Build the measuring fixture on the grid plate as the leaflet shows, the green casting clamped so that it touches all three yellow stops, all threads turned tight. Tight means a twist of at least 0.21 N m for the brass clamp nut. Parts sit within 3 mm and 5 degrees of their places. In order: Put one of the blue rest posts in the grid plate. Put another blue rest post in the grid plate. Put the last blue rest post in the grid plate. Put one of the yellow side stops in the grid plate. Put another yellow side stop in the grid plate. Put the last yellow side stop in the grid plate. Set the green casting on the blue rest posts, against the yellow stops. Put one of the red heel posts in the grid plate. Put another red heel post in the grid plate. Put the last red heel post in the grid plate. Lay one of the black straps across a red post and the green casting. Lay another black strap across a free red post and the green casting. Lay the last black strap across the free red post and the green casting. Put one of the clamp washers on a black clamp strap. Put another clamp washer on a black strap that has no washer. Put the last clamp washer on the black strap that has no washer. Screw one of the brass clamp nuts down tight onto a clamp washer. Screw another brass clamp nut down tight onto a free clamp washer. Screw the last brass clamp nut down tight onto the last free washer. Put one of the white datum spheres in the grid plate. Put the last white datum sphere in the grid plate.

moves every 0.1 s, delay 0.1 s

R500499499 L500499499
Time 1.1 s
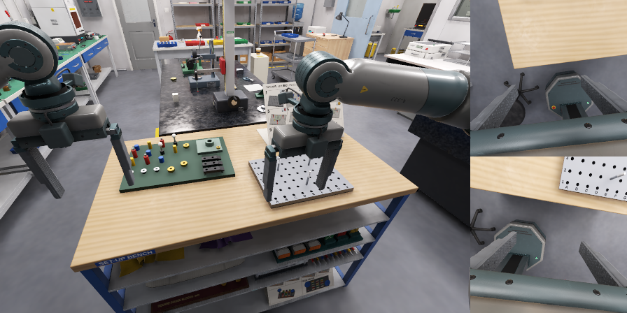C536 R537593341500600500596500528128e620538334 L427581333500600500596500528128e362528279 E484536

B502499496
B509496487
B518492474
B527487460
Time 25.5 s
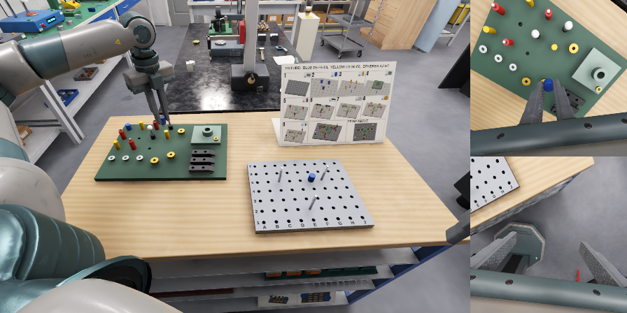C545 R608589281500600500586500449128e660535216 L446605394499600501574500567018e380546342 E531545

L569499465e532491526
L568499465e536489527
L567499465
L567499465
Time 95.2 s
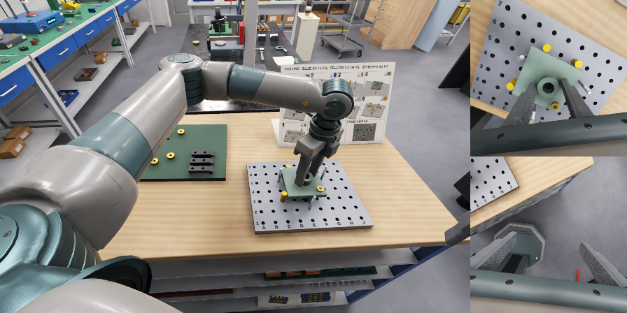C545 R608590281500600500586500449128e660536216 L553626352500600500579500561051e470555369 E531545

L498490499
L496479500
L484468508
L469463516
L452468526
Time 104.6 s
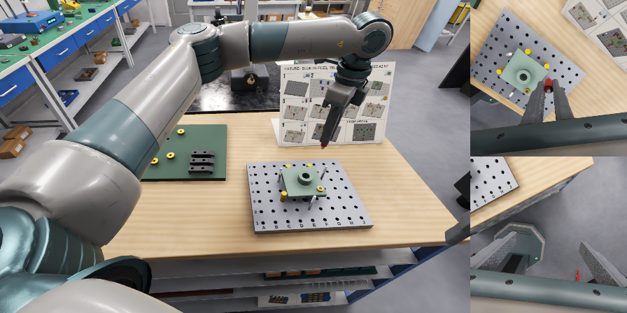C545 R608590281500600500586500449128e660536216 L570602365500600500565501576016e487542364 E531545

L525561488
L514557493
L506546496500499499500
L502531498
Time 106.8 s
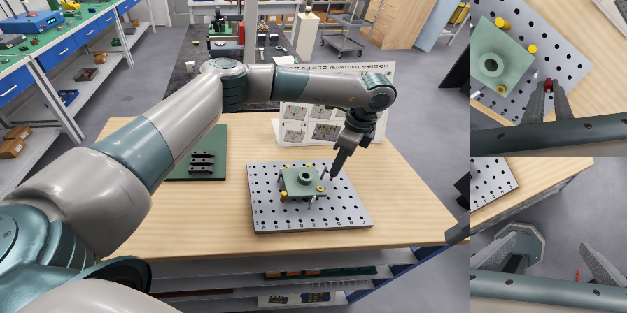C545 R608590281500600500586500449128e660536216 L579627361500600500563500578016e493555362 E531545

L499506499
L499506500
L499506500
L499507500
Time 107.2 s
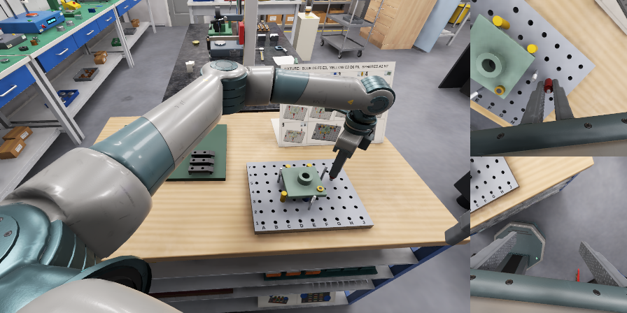C545 R608590281500600500586500449128e660536216 L579629361500600500563500578016e494557362 E531545

L498507499
L498507499
L498505499
hold
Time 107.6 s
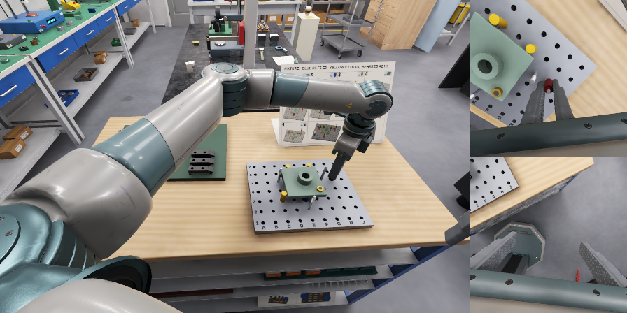C545 R608590281500600500586500449128e660536216 L579632361500600500563500578016e493558362 E531545

hold
hold
L498499500500500500516
hold
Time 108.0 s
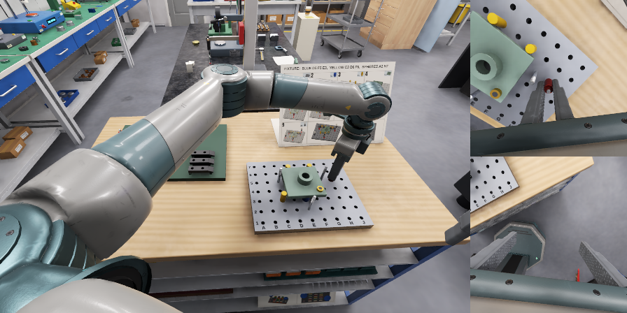C545 R608590281500600500586500449128e660536216 L579632361500600500563500578028e493558362 E531545

hold
hold
L499498499
L499489499
L499477499
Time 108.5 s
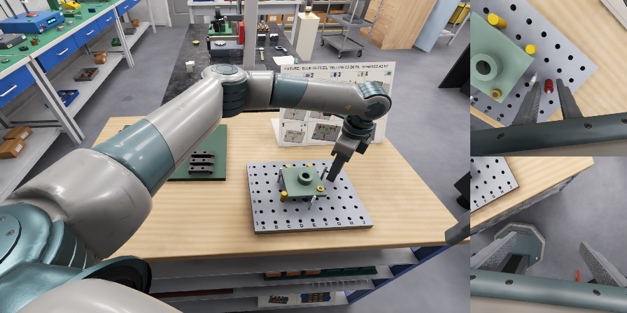C545 R608590281500600500586500449128e660536216 L579632361500600500563500578032e493558362 E531545

L496458500
L491443501
L477440505500501500500
L460448508
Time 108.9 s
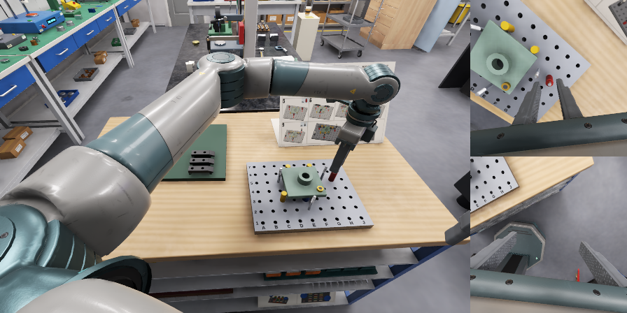C545 R608590281500600500586500449128e660536216 L577617361501600501563499578032e491550363 E531545

L443466511500502501500
L432481514
L426492515499502501500
L424497516499502500500
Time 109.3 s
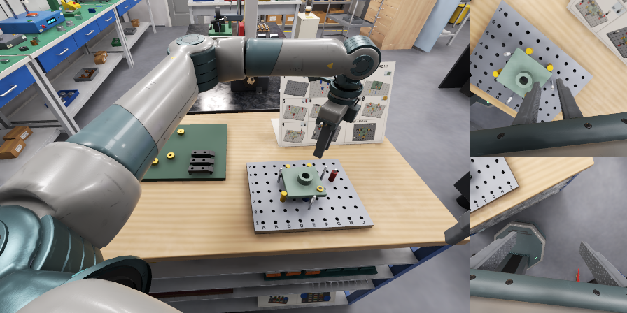C545 R608590281500600500586500449128e660536216 L558608366500600501564499576032e473545368 E531545

L423499516
L423500516499502501500e427500504
L423500516
L423499516500502501500
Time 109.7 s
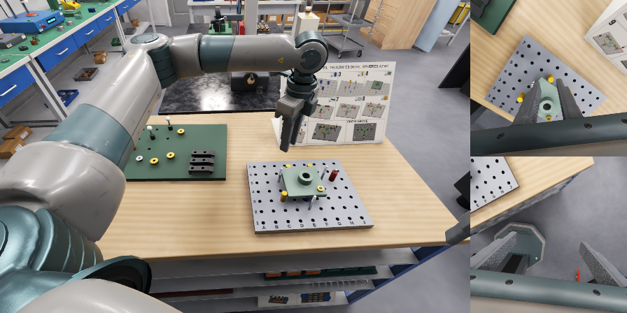C545 R608589281500600500586500449128e660535216 L534607371501600500566499575032e449544370 E531545

L423500515
L423499515500502500500
L423500515
L423500515499502501500e431502481
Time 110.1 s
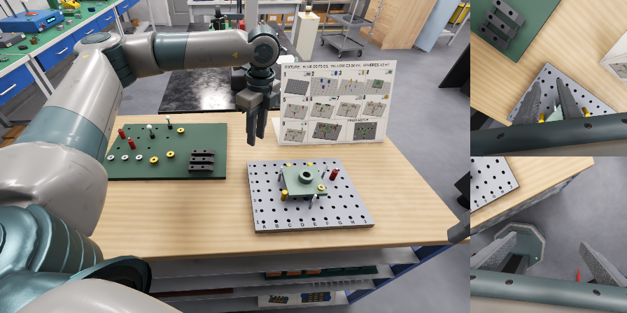C545 R608588281500600500586500449128e660535216 L510607376501600501568499574032e425545367 E531545

L424500515
L424499515500502501500
L424499515
L424499515500502501500
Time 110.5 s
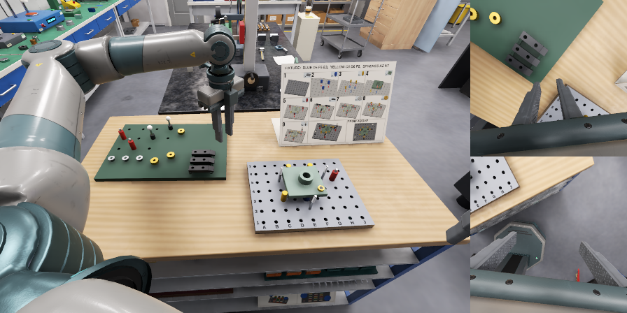C545 R608589281500600500586500449128e660536216 L486608381501600500569499572032e404547359 E531545

L424499515
L424499515
L424499516500501500500e452502465
L424499516500502500500e456501465
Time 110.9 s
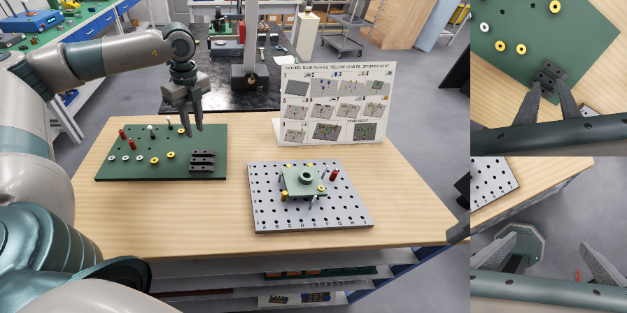C545 R608589281500600500586500449128e660536216 L462608386501600500570500571032e386549348 E531545

L424499515e460501465
L424500515500502501500e464502466
L424500515
L425501515501502501500
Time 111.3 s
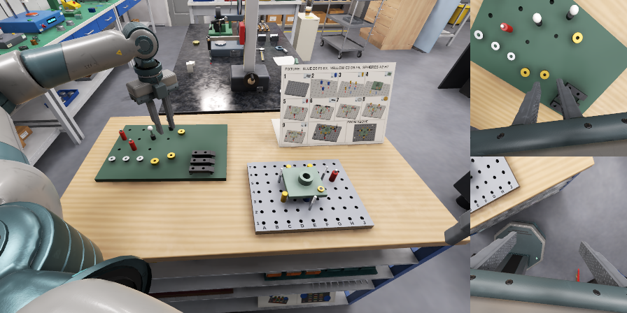C545 R609590281500600500586500449128e661536216 L438609392501600500572500570032e374550336 E531545

L426505515
L427511515501502501500
L434521513
L443531511500502501500
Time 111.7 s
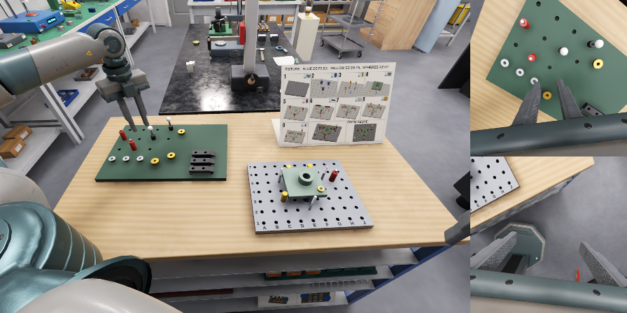C545 R609590282500600500586500449128e661536216 L415612397501600500573500568032e366551327 E531545

L460534507
L476532504
L489521501
L496511500
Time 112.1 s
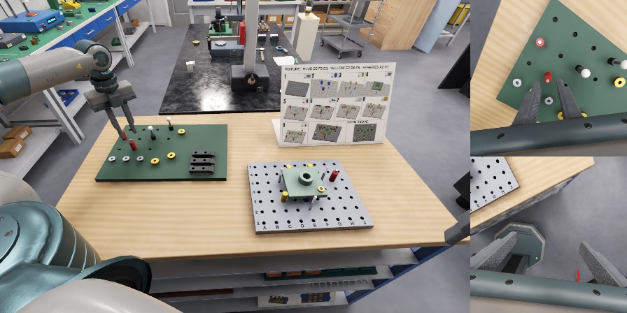C545 R609590282500600500586500449128e661536216 L405623399500600499574500567032e364552324 E531545

hold
hold
hold
hold
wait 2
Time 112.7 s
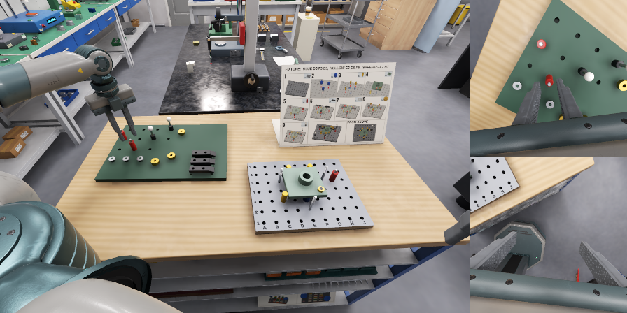C545 R609590282500600500586500449128e661536216 L404624399500600500574500567032e364552324 E531545

L502498498
L503498497
hold
hold
hold
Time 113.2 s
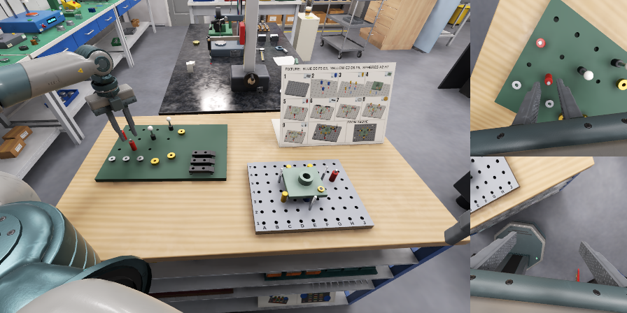C545 R609590282500600500586500449128e661536216 L405624399500600500574500567032e364552324 E531545

hold
L500503499
L500509499
L500520499
L500528499
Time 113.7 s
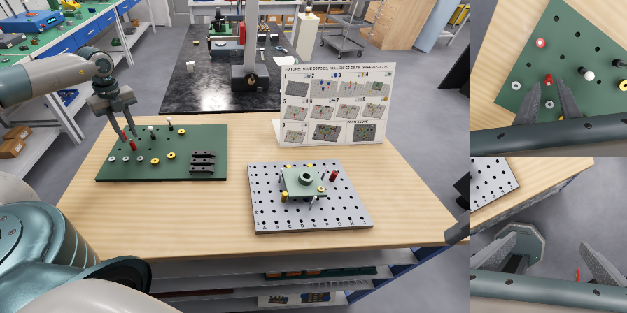C545 R609590282500600500586500449128e661536216 L405626399500600500574500567032e364552324 E531545

L500525499
L500517499
hold
hold
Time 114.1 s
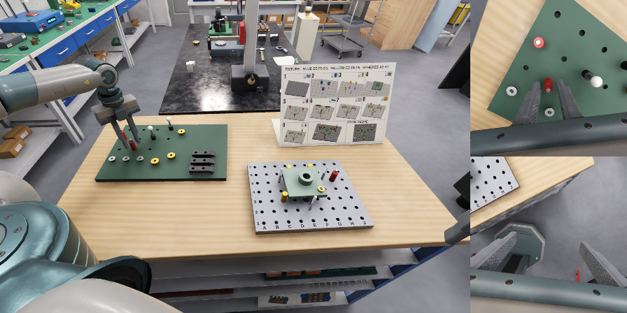C545 R609590282500600500586500449128e661536216 L405634399500600500574500567032e365553325 E531545

hold
hold
L500499499500500500468
hold
hold
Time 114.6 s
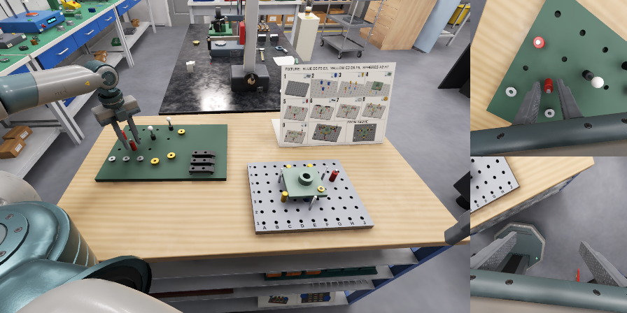C545 R609590282500600500586500449128e661536216 L405634399500600500574500567017e365553325 E531545

hold
L501493498
L501482498
L504465497
L510450494
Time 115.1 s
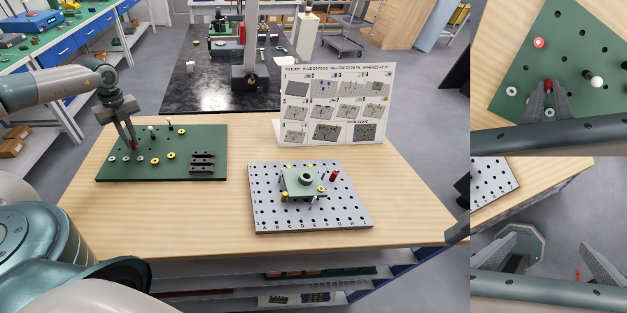C545 R609590282500600500586500449128e661536216 L405631399500600500574500567016e364553324 E531545

L521444488
L535447481
L548458474
L558471470
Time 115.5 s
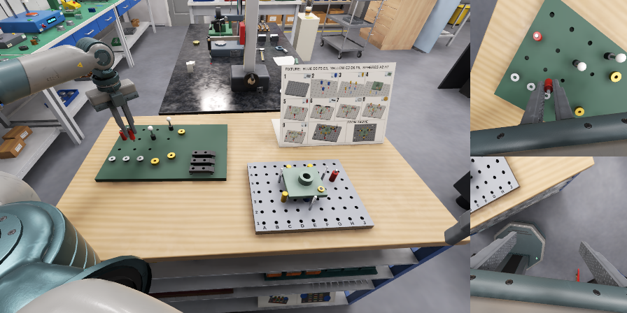C545 R609590282500600500586500449128e661536216 L412615395500600500574500567016e365551325 E531545

L563482467
L565490465
Re500500500 L566495465e519496523
L566498464
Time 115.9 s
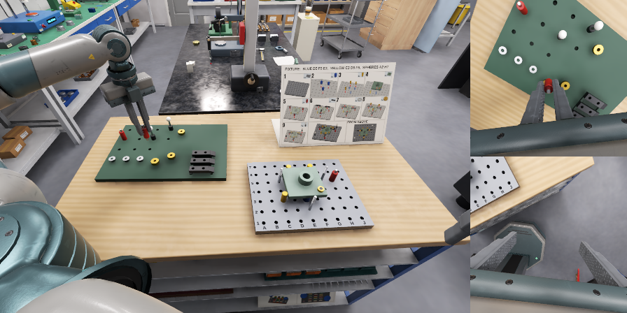C545 R609590282500600500586500449128e661536216 L432609386499600500574500567016e369551331 E531545

L567498465
L567499465
L567499465
L566499465
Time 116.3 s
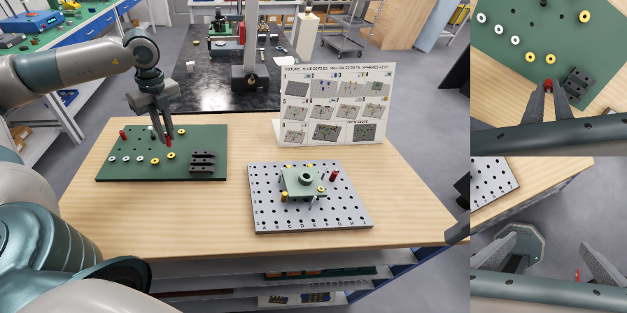C545 R609590282500600500586500449128e661536216 L453609375499600500574500567016e378550341 E531545

L566499464e545495537
L566499465e549493537
L566499465
L566499465
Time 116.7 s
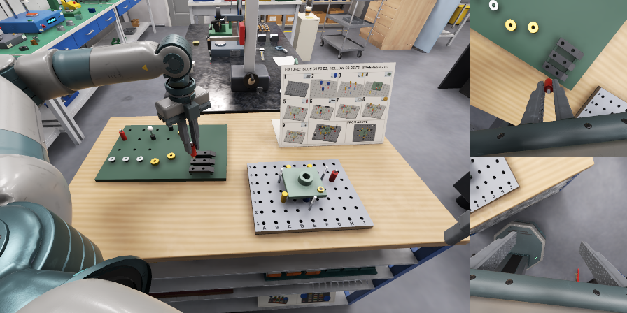C545 R608590281500600500586500449128e660536216 L474609365499600500574500567016e393548353 E531545

L566498465
L566498465
L566499465
L566499465e575496525
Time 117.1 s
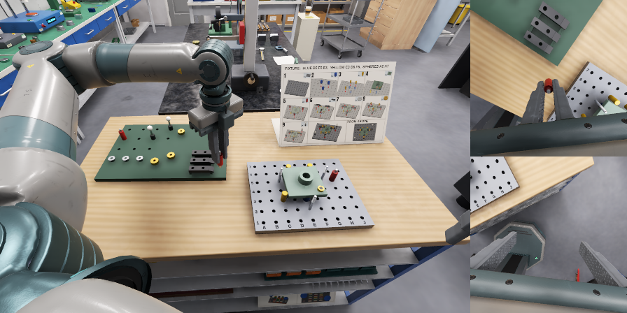C545 R608590281500600500586500449128e660536216 L495608354499600500574501567016e414546363 E531545

L566499465e579494520
L566499465e579494516
L566499465e581497511
L566499465e581496506
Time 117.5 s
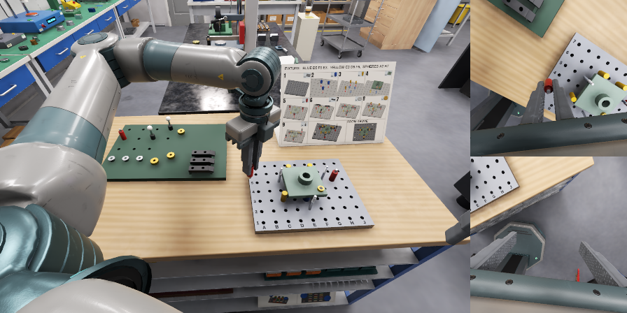C545 R608590281500600500586500449128e660535216 L516608344499600500574501567016e439544369 E531545

L566499465
L565499465
L564503466
L561511468
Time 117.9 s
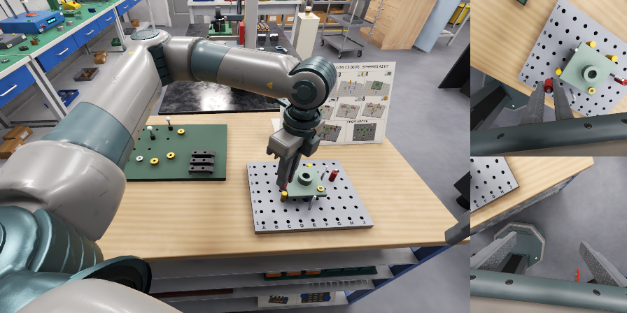C545 R608590281500600500586500449128e660536216 L537609333499600500574501567016e465544369 E531545

L551525473
L537539480
L522545488
L510541494
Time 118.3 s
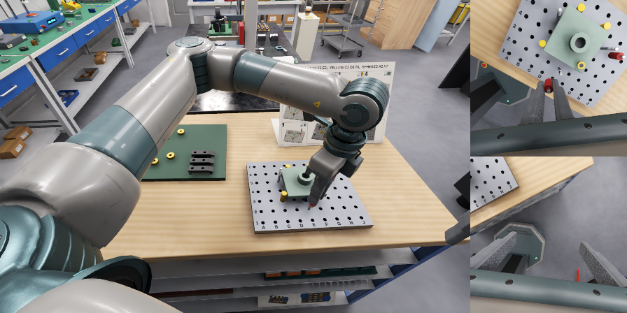C545 R608590281500600500586500449128e660536216 L553617325499600500574501567016e481550367 E531545

L503529497
L500516498
hold
hold
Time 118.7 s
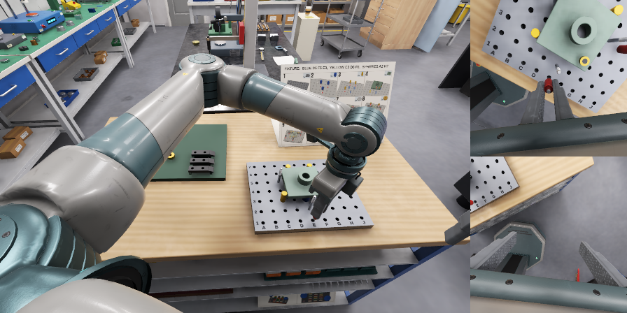C545 R608590281500600500586500449128e660536216 L555626324500600500574500567016e482555366 E531545

hold
hold
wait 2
L497499500
L496500501
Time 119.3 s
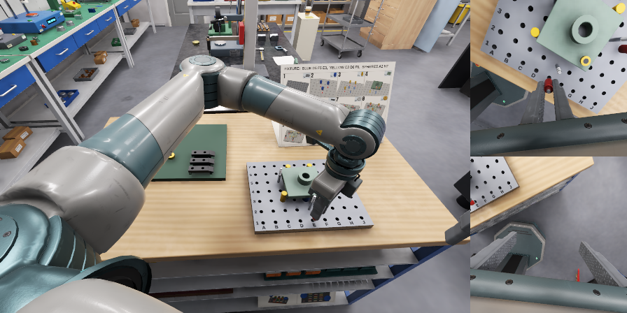C545 R608590281500600500586500449128e660536216 L555627324500600500574500567016e482555366 E531545

hold
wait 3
L499499500
L499499501
L500500502
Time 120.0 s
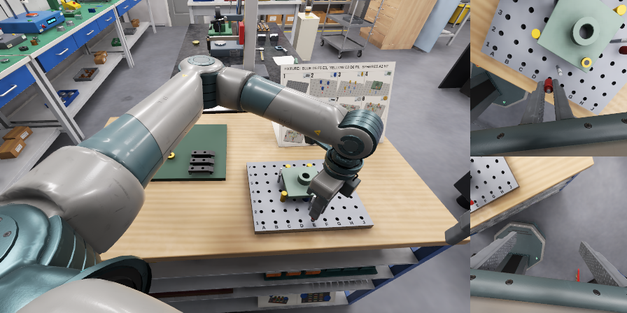C545 R608590281500600500586500449128e660536216 L555627324500600500574500567016e481556366 E531545

L500502502
L499504501
L499506500
L499506499
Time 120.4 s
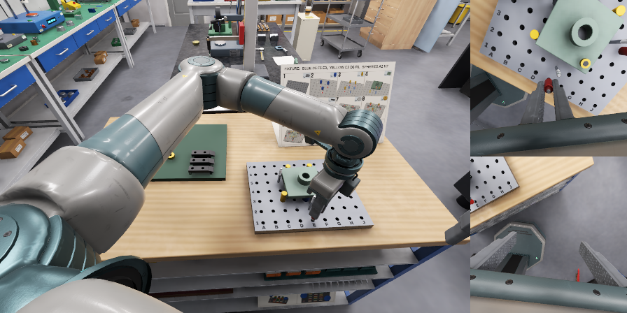C545 R608590281500600500586500449128e660536216 L555628325500600500574500567016e481556366 E531545

L499507499
L499507499
L499507500
L499507500e500501500
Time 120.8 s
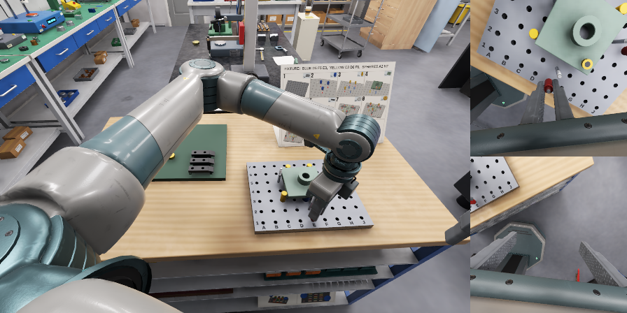C545 R608590281500600500586500449128e660536216 L555630325500600500574500567016e481558366 E531545

L498506500e500500500
Le500500500
hold
hold
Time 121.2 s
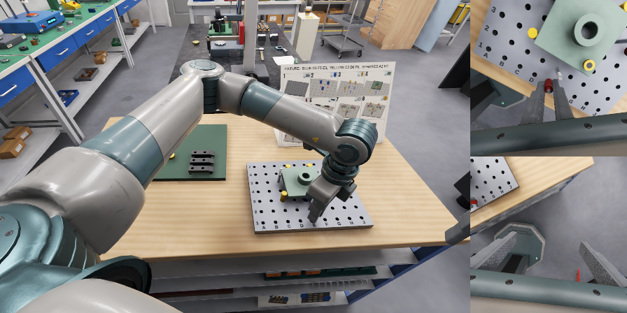C545 R608590281500600500586500449128e660536216 L555632325500600500574500567016e481558366 E531545

L498501500500500500516
hold
L499500499
L499491499
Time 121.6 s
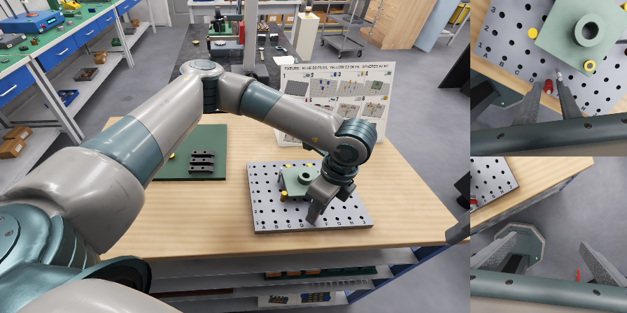C545 R608590281500600500586500449128e660536216 L555632325500600500574500567032e481558366 E531545

L499479499
L496461501
L493445503
L481441509
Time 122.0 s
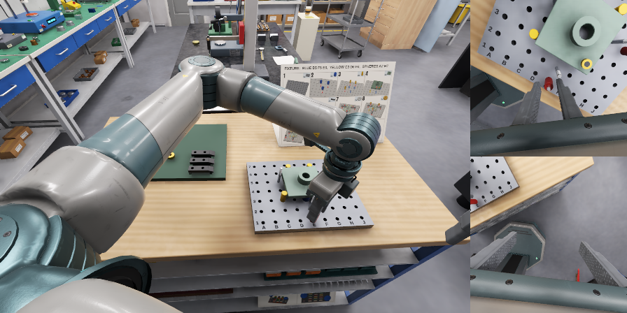C545 R608590281500600500586500449128e660536216 L555625325500600500574500567032e480552367 E531545

L467446517
L452462524
L441479530
L435491533
